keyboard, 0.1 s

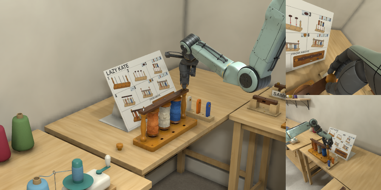R 198 813 2040, -1 100 0, 13 0 99, 20, tips 19 35 148, 31 74 150, 8 74 150, -14 51 67. Base. Camera 1013, 0 39 92, 100 -1 0

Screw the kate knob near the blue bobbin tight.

> e8 x14
